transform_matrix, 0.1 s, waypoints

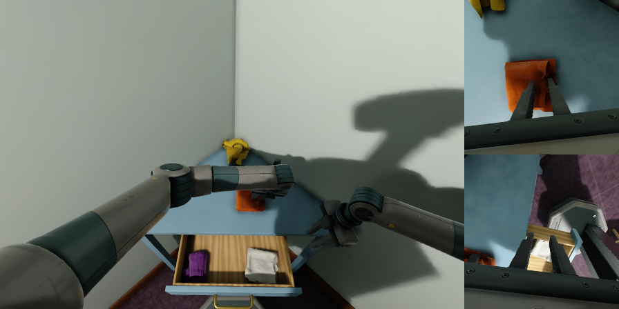R 372 -287 872, -1 24 -97, -100 -7 0, 35. L 564 -114 824, 25 19 -95, -2 -98 -20, 28. Base. Head 0 49. Camera 133 -3 1596, 66 0 -75, 0 -100 0
right matrix: 0.068 -0.998 -0.013 0.372 -0.968 -0.070 0.240 -0.287 -0.240 -0.003 -0.971 0.872; gripper: 0.035
left matrix: 0.968 -0.019 0.251 0.564 -0.069 -0.980 0.189 -0.114 0.243 -0.200 -0.949 0.824; gripper: 0.028
base: 0.000 0.000 0.000
head: 0.000 0.848

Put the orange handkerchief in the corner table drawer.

right matrix: 0.068 -0.998 -0.014 0.373 -0.968 -0.069 0.240 -0.287 -0.240 -0.003 -0.971 0.873
left matrix: 0.970 -0.021 0.242 0.564 -0.058 -0.987 0.148 -0.128 0.236 -0.158 -0.959 0.824
head: -0.005 0.847
